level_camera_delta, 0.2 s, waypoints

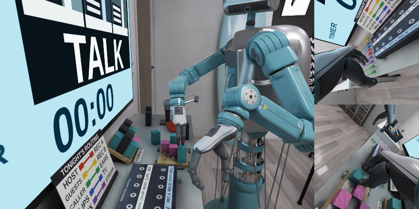R 95 366 768, 2 100 1, -11 2 -99, 36, tips 15 22 125, 21 73 126, 4 72 126. L 133 317 432, 10 94 -33, 96 0 28, 58, tips 15 -10 124, 21 -83 125, 4 -84 125. Base. Camera 482, 0 27 96, 100 1 0

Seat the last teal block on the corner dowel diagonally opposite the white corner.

R487491523500492505523t500488500i500511500m500512500 L500500500t500500500i500500500 B500500500
